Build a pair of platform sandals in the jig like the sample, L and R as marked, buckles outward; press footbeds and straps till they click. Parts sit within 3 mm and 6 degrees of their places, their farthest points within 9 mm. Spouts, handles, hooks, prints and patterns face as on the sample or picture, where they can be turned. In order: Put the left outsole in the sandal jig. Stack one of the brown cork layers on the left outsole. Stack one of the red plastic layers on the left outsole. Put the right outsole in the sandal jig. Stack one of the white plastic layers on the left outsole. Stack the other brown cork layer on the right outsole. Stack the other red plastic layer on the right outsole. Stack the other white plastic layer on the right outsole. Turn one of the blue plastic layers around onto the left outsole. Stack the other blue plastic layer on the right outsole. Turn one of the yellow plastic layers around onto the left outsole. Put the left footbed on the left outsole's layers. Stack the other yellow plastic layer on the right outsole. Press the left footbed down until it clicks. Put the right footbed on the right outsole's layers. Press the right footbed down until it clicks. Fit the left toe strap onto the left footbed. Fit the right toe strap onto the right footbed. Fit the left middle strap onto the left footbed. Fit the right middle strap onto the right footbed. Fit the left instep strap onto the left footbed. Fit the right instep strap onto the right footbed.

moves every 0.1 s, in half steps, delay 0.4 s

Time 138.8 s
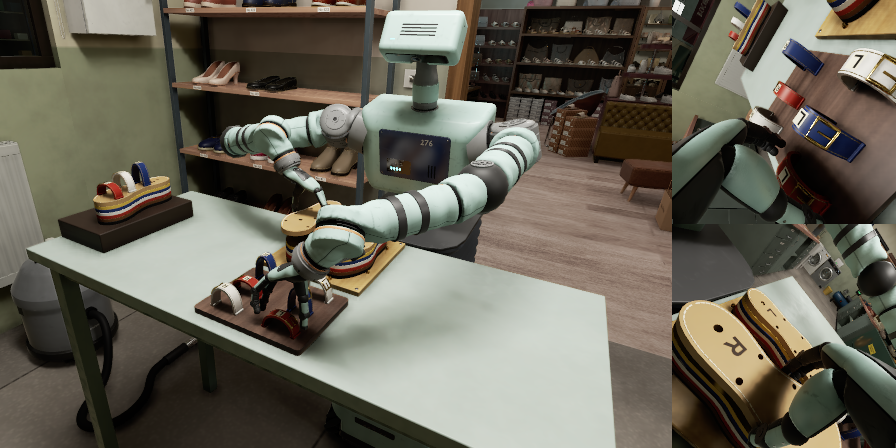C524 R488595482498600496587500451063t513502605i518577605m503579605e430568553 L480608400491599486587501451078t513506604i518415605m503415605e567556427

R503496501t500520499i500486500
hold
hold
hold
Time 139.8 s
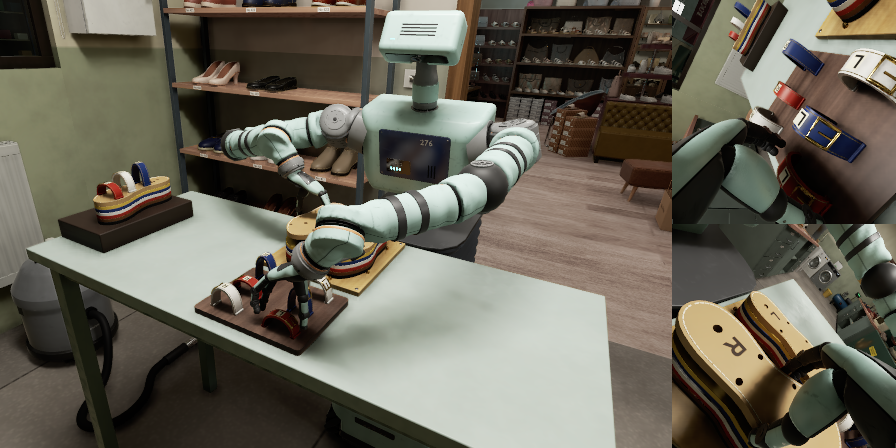C524 R489597482500600496587498451063t513502605i518577605m503579605e430570553 L480608400491599486587501451078t513506604i518415605m503415605e567556427

R502508499 L504514503
R503508501 L504508503
R504510503 L504502503
R504510503
hold
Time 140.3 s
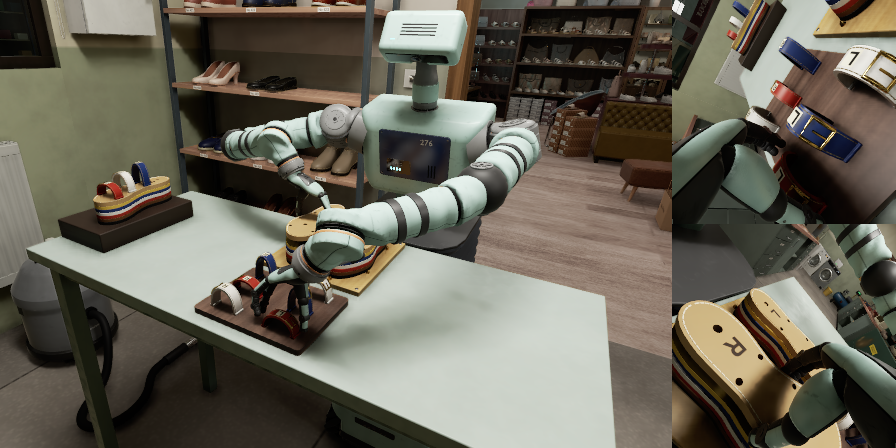C524 R489598482499600497587499451063t513502605i518577605m503579605e430570553 L480611400491599486587501451078t513506604i518415605m503415605e566558428

hold
R503500501t500515500i500490500m500494500
Rt500505500i500497500m500498500
Rt500499500i500501500m500501500
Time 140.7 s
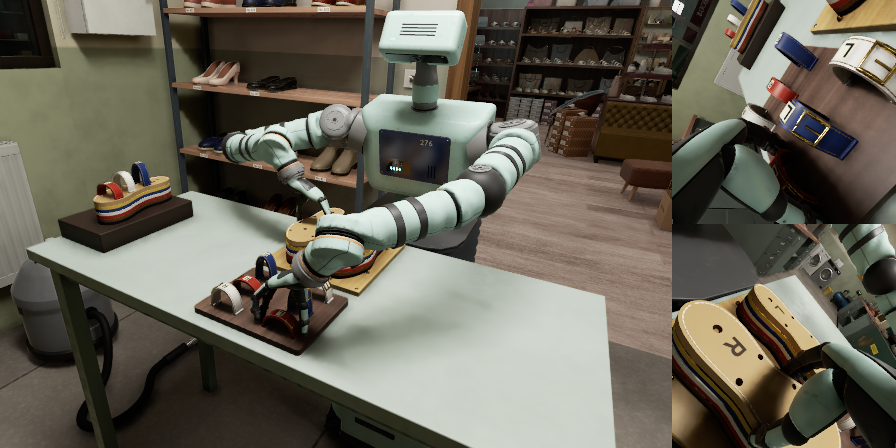C524 R489600482499600497587499451063t512502605i518577605m503579605e431572553 L480612400491599486587501451078t513506604i518415605m503415605e566558428

R500494500t500499500i500501500
R501484502t500499500i500502500m500502500
R501478502t500498500i500502500m500503500
R493478508t500495500i500505500m500505500
R481484515498500501500m500503500
R468492525m500501500e500490546
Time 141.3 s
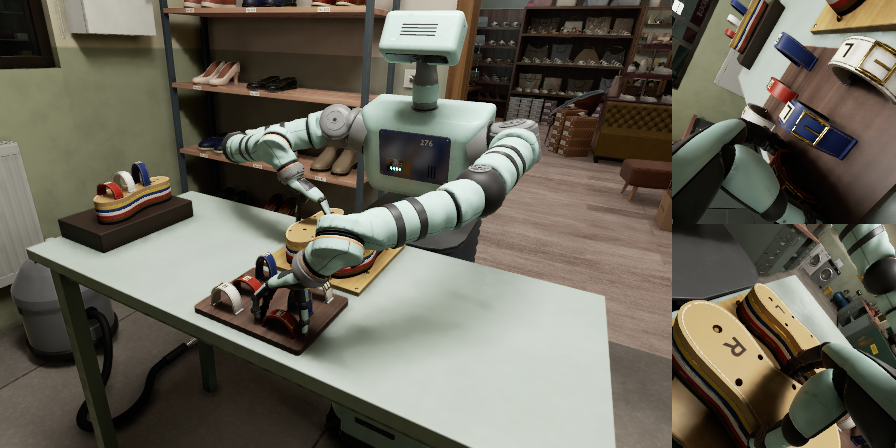C524 R489599482499600497587499451067t512500604i518579605m503581605e431571553 L480612400491599486587501451078t513506604i518415605m503415605e566558428

R462500531497500502500m500499500
R477510520
R495516507
R502514499
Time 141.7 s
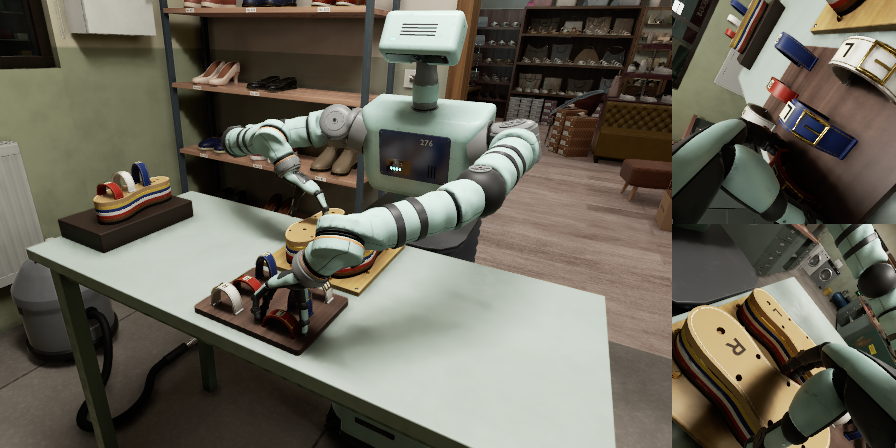C524 R484596485499600496587499451077t512495604i518584605m503585605e430567559 L480612400491599486587501451078t513506604i518415605m503415605e566558428

R502518499m501499501
R500522500i499500500
R501526502
hold
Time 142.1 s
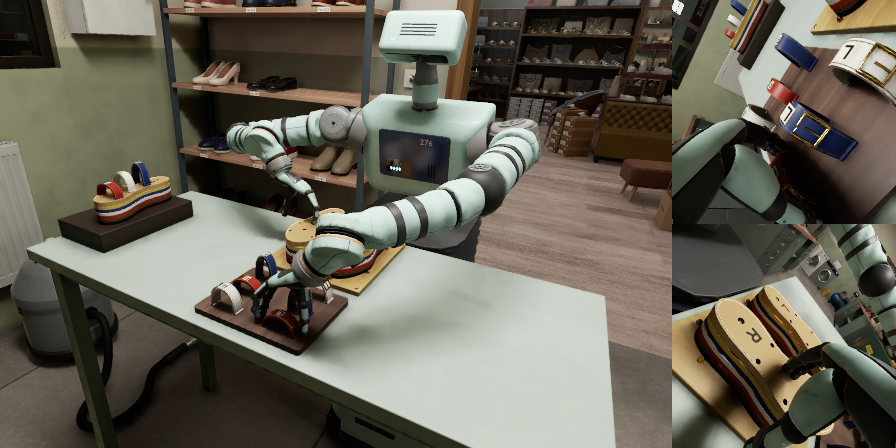C524 R481598488499600494587498451077t512495604i518583605m503584604e431568565 L480612400491599486587501451078t513506604i518415605m503415605e566558428

Rm501498502
Rm502498502
Ri500499501m502498503
R503520498i500500501m502499503 Lt500495500i500504500m500503500
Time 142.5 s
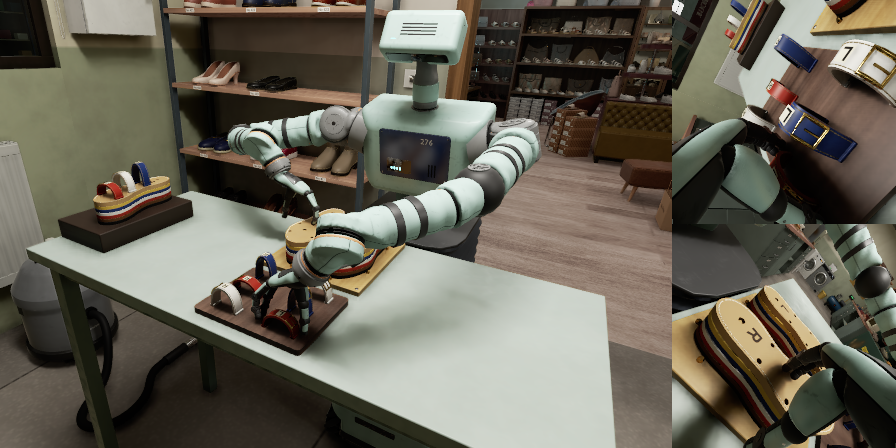C524 R481599488502600492587494451077t512494604i518584605m502585604e432569566 L480612400491599486587501451078t513506604i518415605m503415605e566558428

R503508501t500499500 Lt500493500i500506500m500505500
R503492501i499501500 L501498497t500493500i500506500m500506500
R503476501m502500502 Lt500493500i500506500m500505500
R501466497 Lt500493500i500506500m500505500
R485466477m499500499 Lt500498500i500501500m500505500
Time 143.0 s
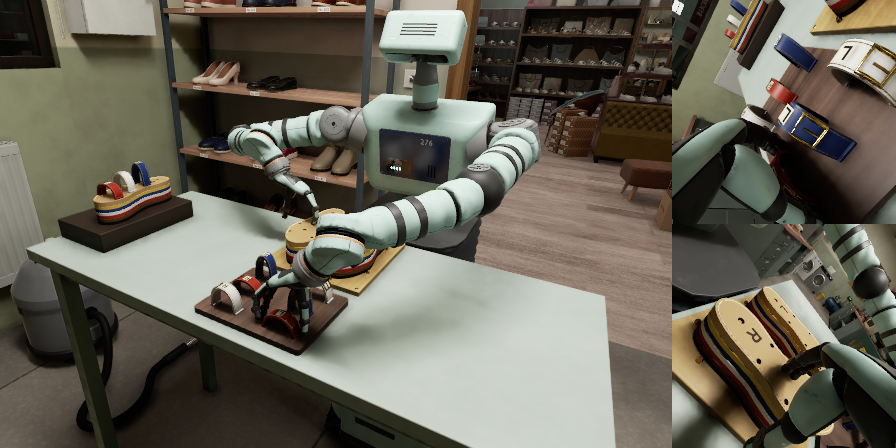C524 R481599488502600492587495451077t512494604i518584606m503584605e432569566 L480612400491599486587501451071t513502604i518419605m503418605e566559428

R467474450499498503500 Lm500505500
R458484430i501500500m499501499 Lt500492500i500505500m500501500
R454494418499500503500 L504496503t500480499i500513500m500504500
R457498412 L505486502t501470496i499519499m500508499
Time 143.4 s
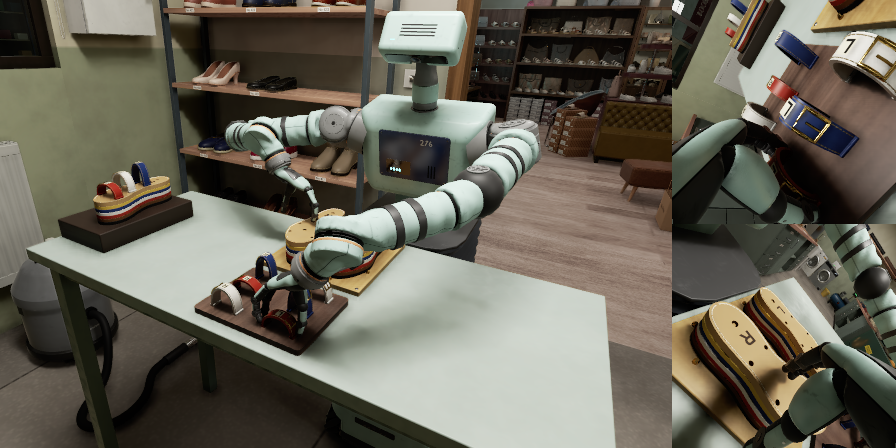C524 R480594486499600494587499451078t512493604i517584606m505584607e430564562 L480612400491599486587501451062t513497604i518423605m503423605e566558428

R463500410497500502500 L506472503t502469496i499520499m500510499
R469504408e517526412 L509452508t502469495i499521499m500511499
R475508406497500502500 L515434514
R484512406 L531428531e547448474
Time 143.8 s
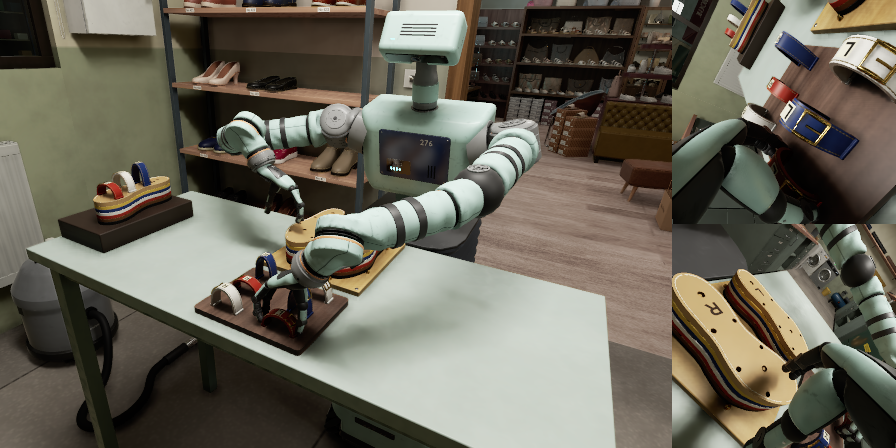C524 R470592470498600494588499452078t512493604i518584606m504585606e430567546 L480612400491599486587501451059t513496604i518424605m503424605e566558428

R488518406496500505500 L546430550500500500500
R491528411 L560446565
R494538421 L564462577
R499546445497502502500 L561478585
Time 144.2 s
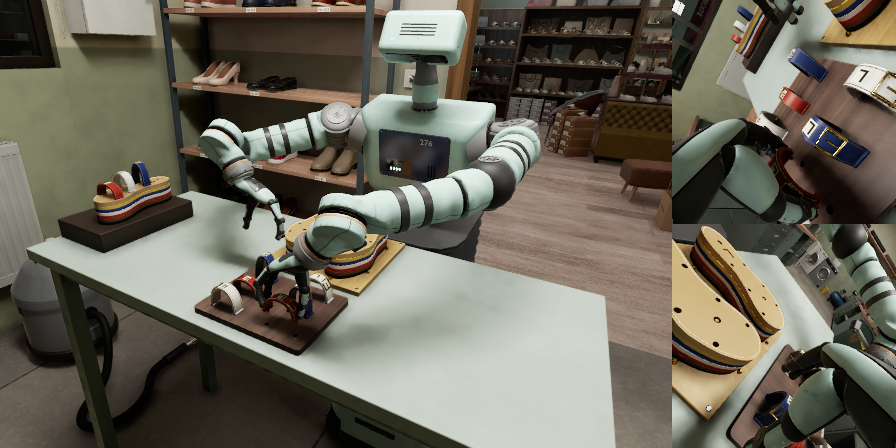C524 R463593449498600493588499452078t512493604i518584606m504585606e434571527 L482600402491598485587501451058t513495604i517425605m503424605e574549423

R500546472 L557488589e553462496
R501534490 L550494593e538460502
R502522499 L543498597e524464505
L535502599e507468508
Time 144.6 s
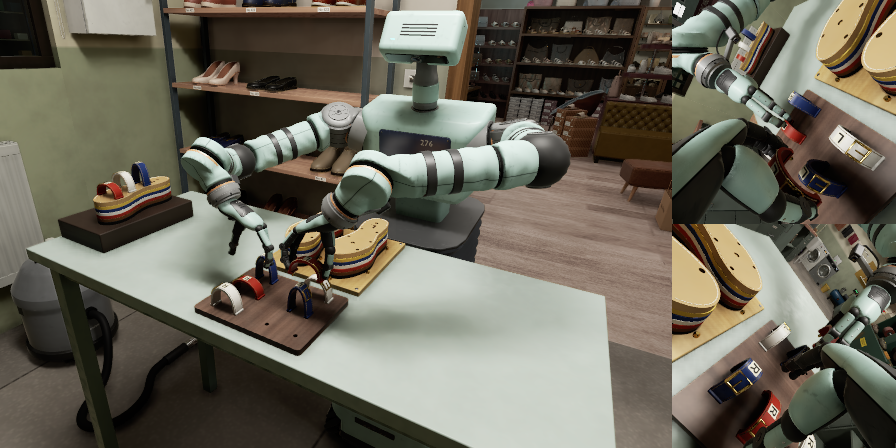C524 R460601431496600492588499453078t512493604i518584606m504585606e442574513 L494590416491598484587501451058t513495604i517425605m503424605e591537419

R501502502 L529504596e496470509
L523506581502502499500e489478509
L516508562
L509510541
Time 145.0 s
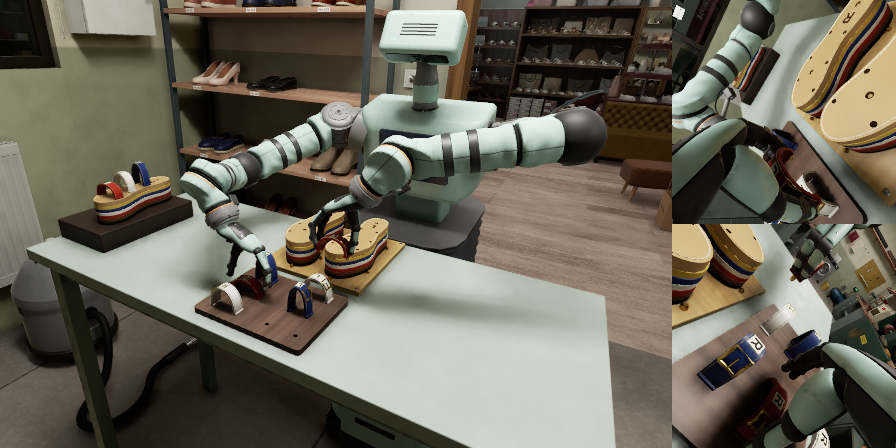C524 R460608428496600491588499452078t512493604i518584606m504585606e443577512 L504590437491598484587501451058t513495604i517425605m503424605e598527420

L506510522
L504506511
hold
hold
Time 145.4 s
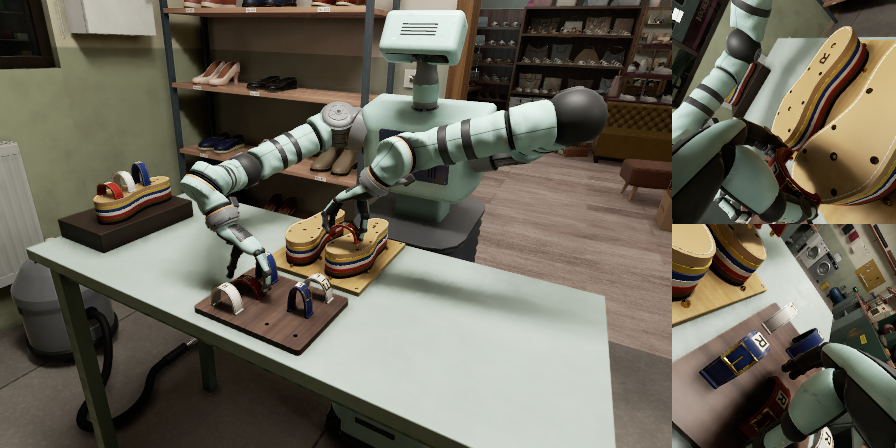C524 R460608428496600491588499452078t512493604i518584606m504585606e443577512 L508592452491598485587500451058t513495604i517425605m503424605e596523421

hold
hold
L500498500
R501496502
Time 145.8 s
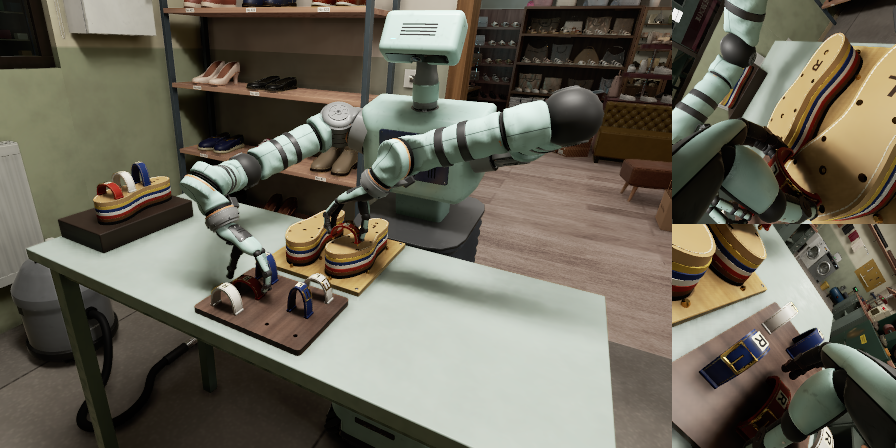C524 R460608428496600491588499452078t512493604i518584606m504585606e443577512 L509593454491599485587500451058t513495604i517425605m503424605e595524421

L501498502
L501498502
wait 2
R502506503 L502502499507498496500
R502516503 L500506496513496495500
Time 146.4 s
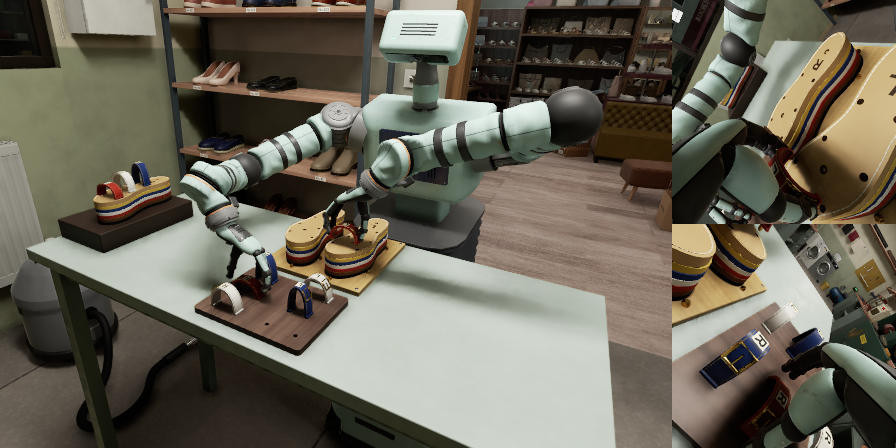C524 R460608428496600491588499452078t512493604i518584606m504585606e443577512 L508593454491599485587500451058t513495604i517425605m503424605e595524421

R503514501 L501508497510498497500
R503508501 L502508499
R501504502 L501508502
L502508503
hold
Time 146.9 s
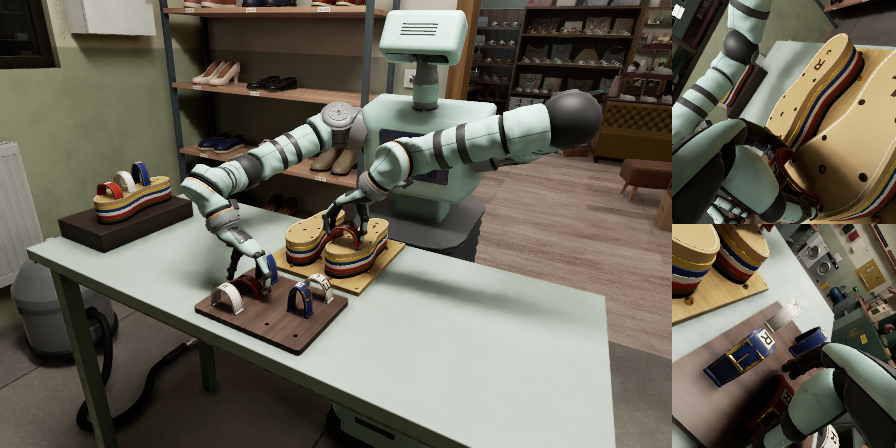C524 R460611428496600491588499452078t512493604i518584606m504585606e444579513 L508595453494599491588501452058t513495604i517425605m503424605e595526421

hold
L501506502
L501510502
L504512503
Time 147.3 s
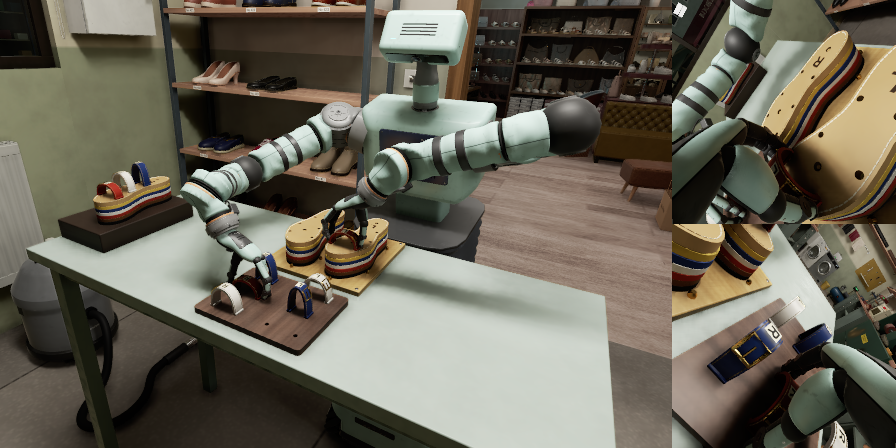C524 R460612428496599491588499452078t512493604i518584606m504585606e444579513 L508597453494599492588501452058t513495604i517425605m503424605e594527420

L504518503
L503522501
L503524501
hold
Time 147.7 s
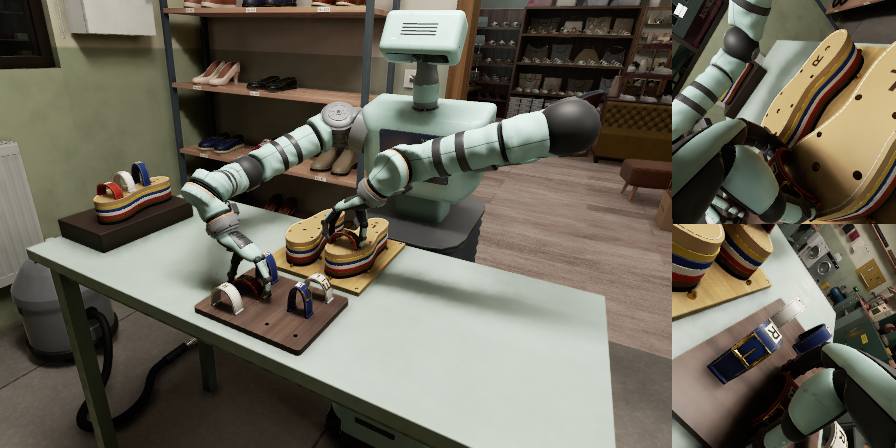C524 R460612428496599491588499452078t512493604i518584606m504585606e444579513 L508597453494599491588502452058t512495604i517425605m503424605e594528420

hold
Rt501504500m500498499 L503508501t503476498i501515500m501507500
R499498498t501506500i500498499m500496499 L503498501t501492500i500505500m500503500
Ri500498500m500496500 L501496502t500501500i500499500m500499500
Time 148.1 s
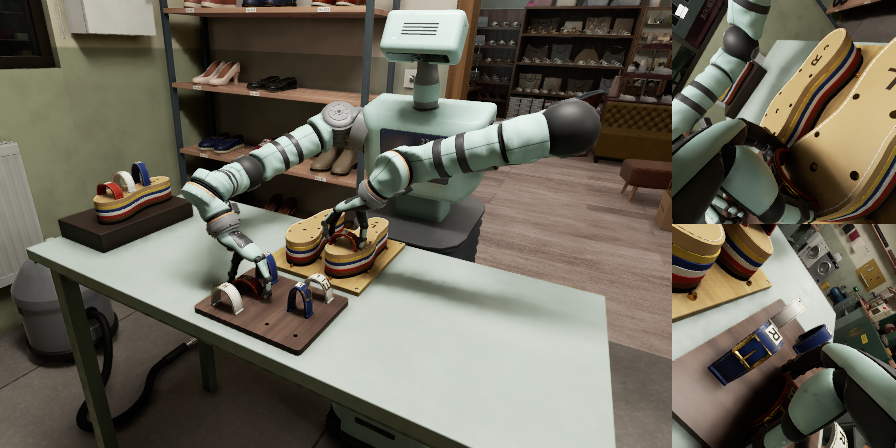C524 R460612428496599491588499452078t512493604i518584606m504585606e444579512 L508598454493599491588502452058t510496604i516425605m502425605e594528420

Rt500505500i500499499m500494500 L501494502t499501500
Rt500506500m500494500 L504480503t499501500i499498500m500498500
Rt500506500i500503498m500495500 L503464498t499502500i499498500m500497500
Rt500506500i500508498m500495500 L502450483t500506500i500495500m500494500
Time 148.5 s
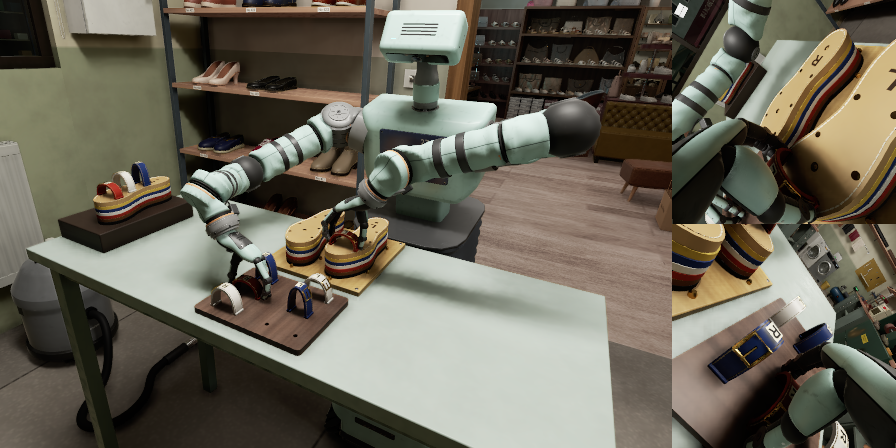C524 R460612428496600491588499452071t513498604i518582606m504582605e444579512 L508597453494599492588501452060t511497604i517425605m503424605e594528420

R504496503i500505499m500498500 L502446462t501506500i501495500
R503486501t500515500i500496501m500495500 L495464434t502503500i501497500m501498500
R501472502t501526497i499486502m500491499 L484490415e501532490
R503454505t501528496i499485502m500489499 L466514416t502499500e476544490
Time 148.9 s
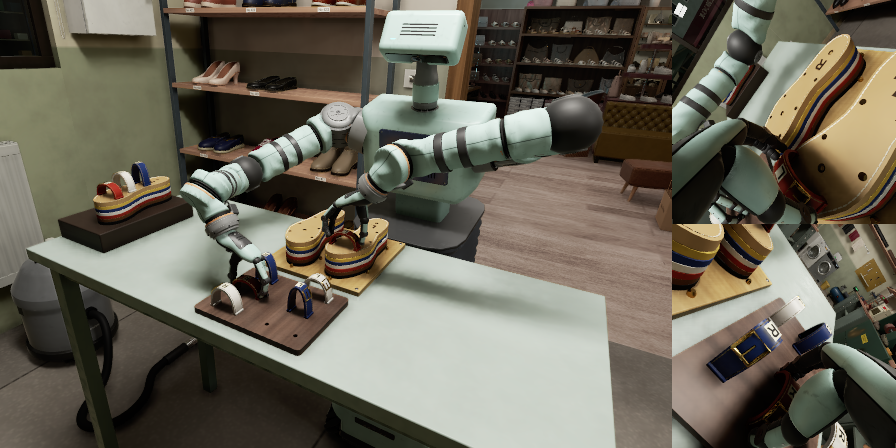C524 R460612428496599491588499452063t513503604i518581607m504577605e444579512 L508591452494599492588501452067t510500604i516421605m502420605e597525421

R504438511t501527496i500487501m500486498 L451534429497502499500e455552493
R507428533i500486501m500484498 L449556451e443556497
R513426555 L457570469e452560500
R520440576t500527495 L476566486e468552500
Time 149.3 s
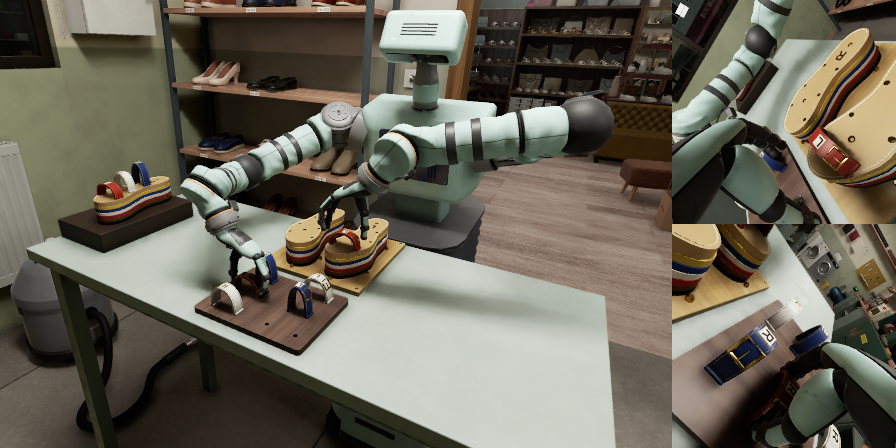C524 R460608428496600491588499452058t513507605i517578607m504577605e443576512 L505587437494600492588501452073t511503604i517418605m503418605e597530419

R529460589 L492556498e482540501
R539478590 L498538501
R549492587 L501522502
R561500580 L503512501
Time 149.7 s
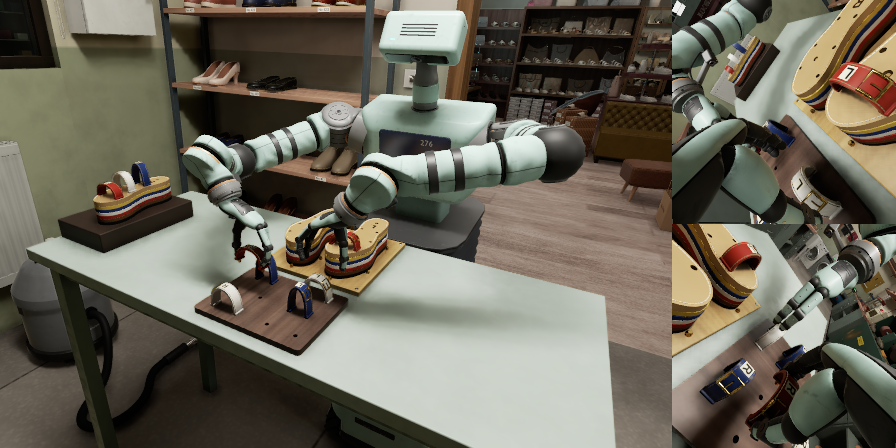C524 R462593437495599490588500452057t514507605i517578607m503577605e436570521 L495600427495600492587500451072t512503604i517418605m503418605e588542419

R565504571 L503502501
R558506554
R545508539e501512513
R530510525
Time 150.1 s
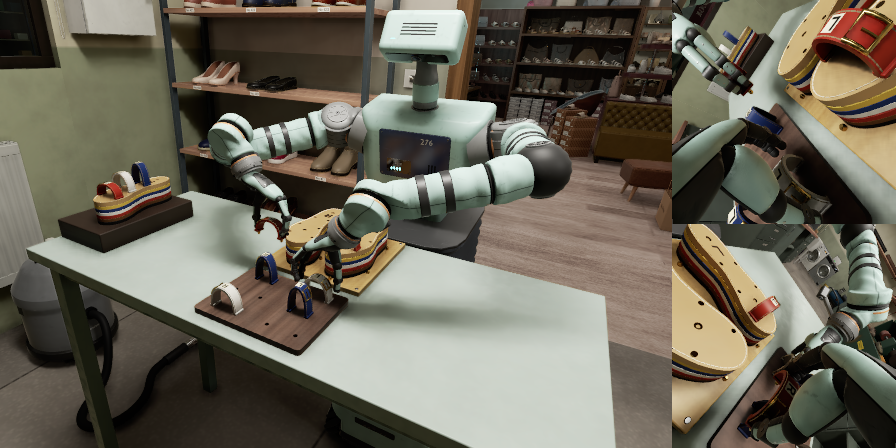C524 R471590456495599490587500452057t513507605i517578607m503577605e431569536 L495608426495599491587500451072t512503604i517418605m503418605e587546419

R517510514
R507506505
R505500502502500499500
R503498501
